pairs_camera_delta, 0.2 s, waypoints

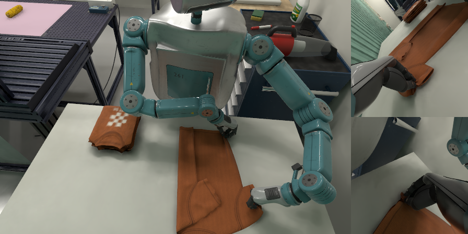R 219 76 899, -1 64 77, 100 3 -1, 0, tips 14 45 122, 22 54 125, 4 54 125. L 282 304 709, -1 64 77, 100 3 0, 0, tips 14 -39 125, 21 -49 125, 2 -48 125. Base. Camera 751, 1 -64 -77

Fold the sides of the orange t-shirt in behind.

R: position x=-1 y=+3 z=+3 rotation rx=+0.1 ry=-0.3 rz=+0.3 thumb thumb_x=+5 thumb_y=+24 thumb_z=-12 index index_x=-3 index_y=-19 index_z=-9 middle middle_x=+0 middle_y=-9 middle_z=-4 | L: position x=+0 y=+2 z=+2 rotation rx=+0.2 ry=+0.1 rz=+0.0 thumb thumb_x=+5 thumb_y=-35 thumb_z=-17 index index_x=-3 index_y=+23 index_z=-12 middle middle_x=+2 middle_y=+10 middle_z=-6
